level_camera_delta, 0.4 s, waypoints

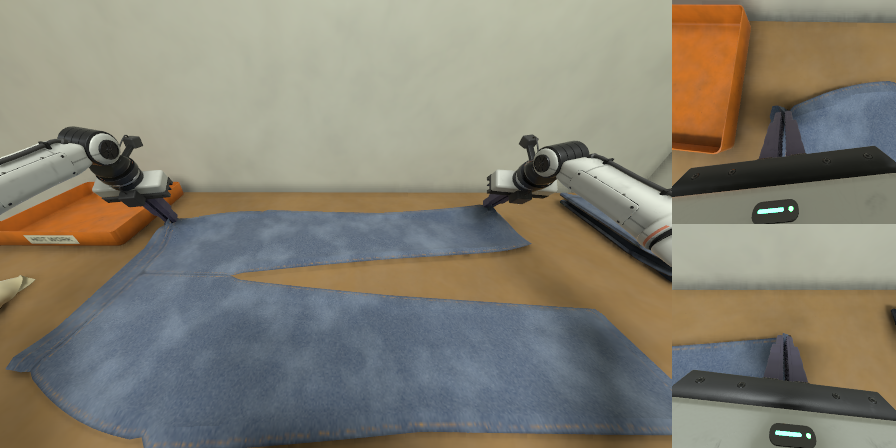R 470 341 597, 13 74 65, 98 0 -21, 4. L -472 349 532, -10 89 45, 98 0 21, 6. Base. Head 0 35. Camera 1200, 0 57 82, 100 0 0

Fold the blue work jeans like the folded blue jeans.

R497446479500500500496 L504462485500500500497 B500500500
